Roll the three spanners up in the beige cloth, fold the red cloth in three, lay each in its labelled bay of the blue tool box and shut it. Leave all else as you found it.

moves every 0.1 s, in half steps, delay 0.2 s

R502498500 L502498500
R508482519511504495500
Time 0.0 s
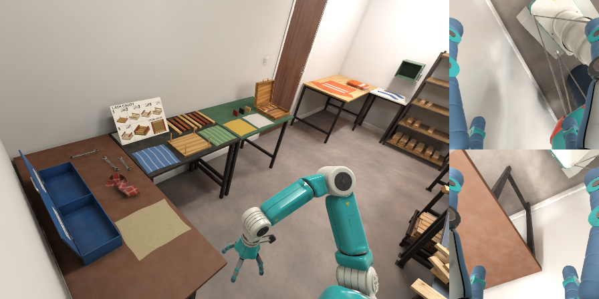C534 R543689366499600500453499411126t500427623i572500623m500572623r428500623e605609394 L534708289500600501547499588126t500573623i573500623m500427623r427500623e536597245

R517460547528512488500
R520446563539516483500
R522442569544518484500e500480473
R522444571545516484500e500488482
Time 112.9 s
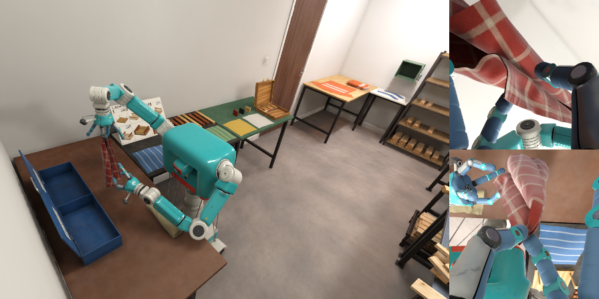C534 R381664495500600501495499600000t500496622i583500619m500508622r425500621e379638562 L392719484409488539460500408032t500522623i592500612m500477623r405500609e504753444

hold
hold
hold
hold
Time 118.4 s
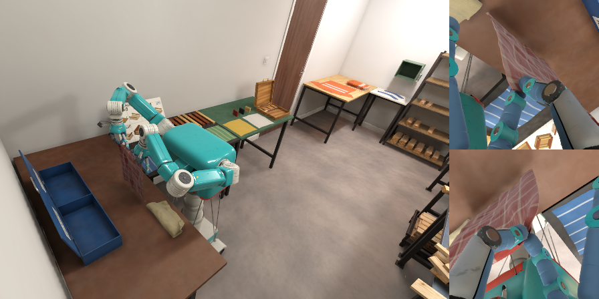C534 R381695530500600500561500579000t500496622i583500619m500508622r425500621e370651601 L419696492474596509431488429000t500502624i575500622m500495627r417500619e478674440

hold
hold
hold
R500508502500502500500 L500508502
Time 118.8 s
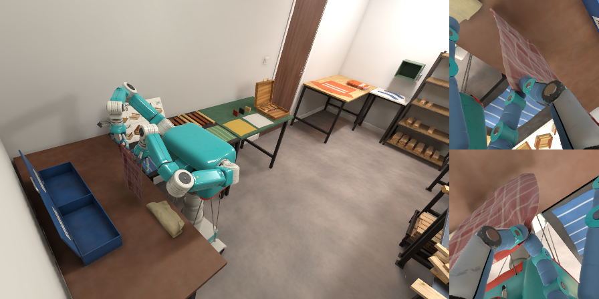C534 R381695530500600500561500579000t500496622i583500619m500508622r425500621e370651601 L419696492474596509431488429000t500502624i575500622m500495627r417500619e478674440

R500520502500504500500 L500520502
R498526498500506502500 L500524498
R492526494 L494524493
R481528482500502500500 L481528482
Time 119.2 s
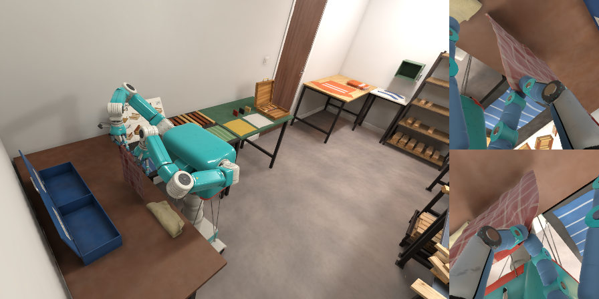C534 R380699530500600500564500577000t500496622i583500619m500508622r425500621e369652601 L419699492474596509431488429000t500502624i575500622m500495627r417500619e478677439

R469532470 L469534470
R460536460 L460536460
R455538455e490498457 L455538455
R453538455 L453538453
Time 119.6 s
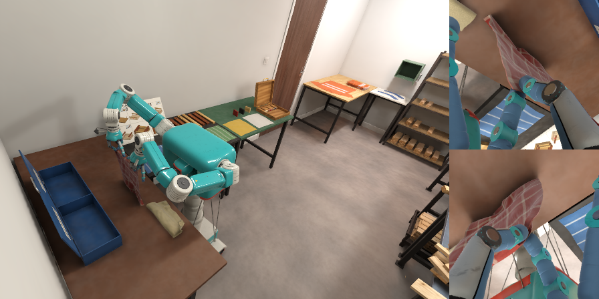C534 R374707524500600501564499577000t500496622i583500619m500508622r425500621e367653596 L412707486474596509431488429000t500502624i575500622m500495627r417500619e477682437

R453536455 L455536455
R455538455 L455538455
R455538455 L453536455
R453532455 L453532453
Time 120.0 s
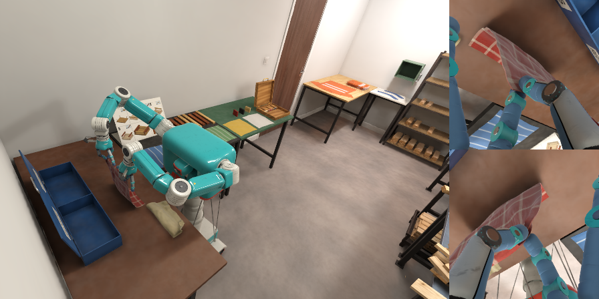C534 R363716513500600501564499577000t500496622i583500619m500508622r425500621e364654585 L402716475474596510431489429000t500502624i575500622m500495627r417500619e476687438

R453526455 L455528455
R458516458 L457516456
R463506465 L463504463
R485498487 L485498487
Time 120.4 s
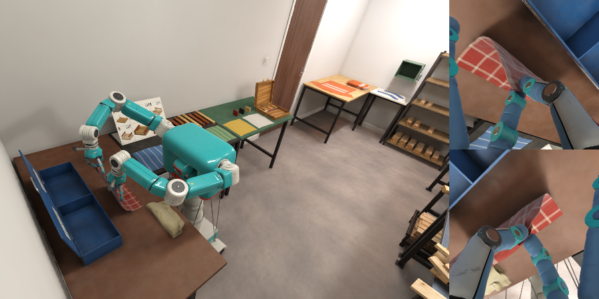C534 R354722504500600501564499577000t500496622i583500619m500508622r425500621e363657577 L393722466474596510431489429000t500502624i575500622m500495627r417500619e474689441

R510496510 L511498512
R532500532e503490530 L531500530
R542508542e503490540 L544508541
R543522544e501498539 L545522543
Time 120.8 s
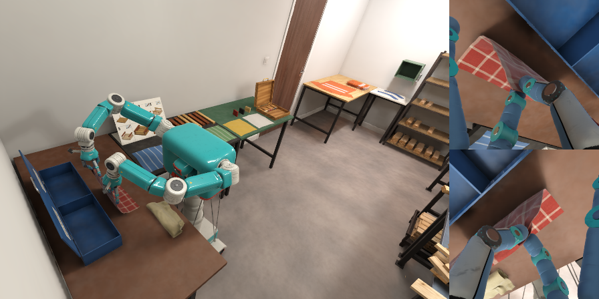C534 R353723503500600500564500577000t500496622i583500619m500508622r425500621e362658573 L391723465474596510431488429000t500502624i575500622m500495627r417500619e472689443

R540534540 L540534540502502498500
R537542539 L537542537
R537546537 L537544537e515526484
R537546537 L537546537502500500500
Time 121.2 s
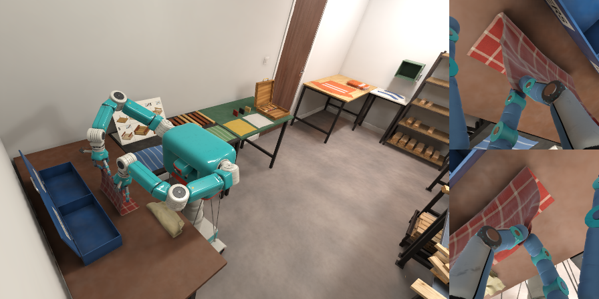C534 R361729511500600500564500577000t500496622i583500619m500508622r425500621e362657581 L400729473475596510430489429000t500502624i575500622m500495627r417500619e476694438

R537544537 L537544537502500498500
R535546537 L537544535
R534546533 L534546533
R524544523 L524544523500500498500
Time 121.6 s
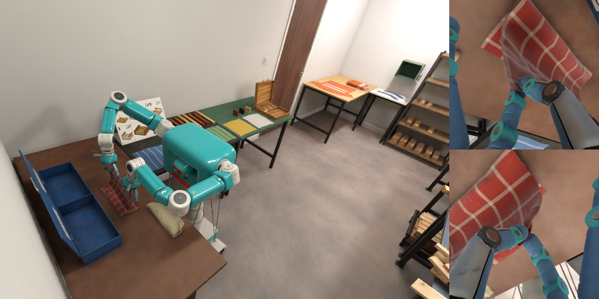C534 R369740519500600500564500577000t500496622i583500619m500508622r425500621e361660586 L408740481476596511430490429000t500502624i575500622m500495627r417500619e479700435

R510542510 L510542510499500496500
R490540492 L492540492497500495500
R477538479e494510462 L477538479495500495500
R469538472 L469536472495500495500
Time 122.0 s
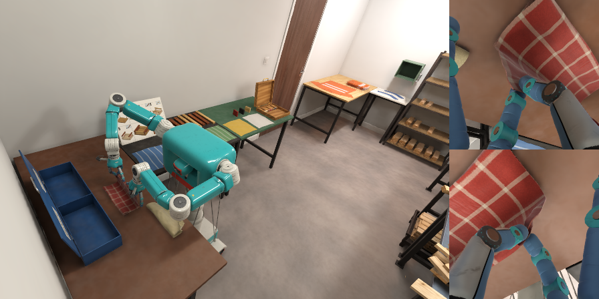C534 R373750523500600500564500577000t500496622i583500619m500508622r425500621e360663587 L411750485477597510430491429000t500502624i575500622m500495627r417500619e480707435

R469538470 L469538470494500493500
R469538470 L469538470492500494500
R469536470 L469536470493500495500
R468536468 L469536470493500495500
